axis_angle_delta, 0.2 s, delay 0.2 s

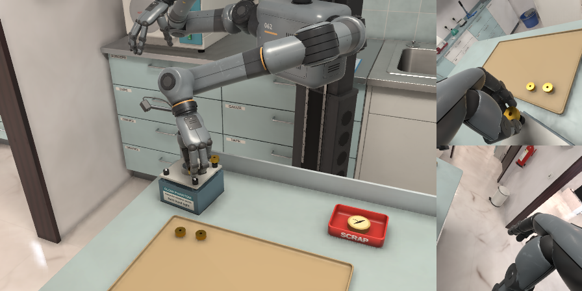R 477 -226 1187, 1 0 -100, 100 0 1, 96, tips 17 -13 122, 29 106 123, 6 107 125, -18 107 121. L 634 186 992, 0 0 -100, -15 -99 0, 18, tips 17 -29 123, 25 -64 125, 6 -62 124, -13 -42 57. Base. Camera 1141 963 1570, -53 -70 -49, -78 62 -3

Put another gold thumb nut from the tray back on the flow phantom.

right position: 0.0 0.1 0.0; thumb: 0.0 0.0 0.0
left position: -0.1 0.0 -0.9; rotation: -0.03 0.87 0.49 0.6; gripper: 0.3; thumb: 0.2 -1.4 -0.4; index: -0.1 0.8 -0.2; middle: 0.0 0.5 -0.2; ring: 0.0 0.0 0.0
base: 0.0 0.0 0.0
